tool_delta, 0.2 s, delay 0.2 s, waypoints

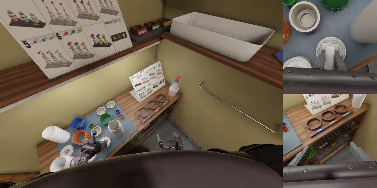R 167 672 163, -10 62 78, 99 0 13, 104. L -298 807 142, -3 94 35, 100 0 9, 23. Base. Head -7 53. Camera 1649, 0 80 61, 100 0 0

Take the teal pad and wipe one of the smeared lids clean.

R500499500500500501500 L506516505500500500494 B500500500
